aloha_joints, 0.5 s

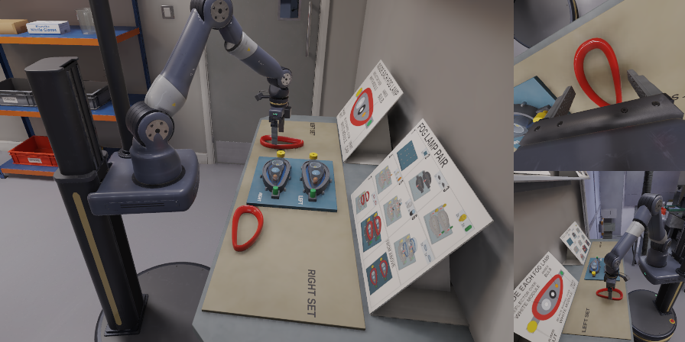R joints -31 43 85 0 52 -130, 467 242 51, 0 0 -100, 34 94 1, 100. Torso joints 542. Base. Camera 307 -953 625, 6 85 -52, 100 -7 -1
[-0.534, 0.745, 1.489, 0.003, 0.902, -2.262, 0.91, 0.542, 0.000, 0.000, 0.000]

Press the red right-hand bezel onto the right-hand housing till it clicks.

[-0.535, 0.793, 1.500, 0.003, 0.844, -2.251, 0.91, 0.542, 0.000, 0.000, 0.000]
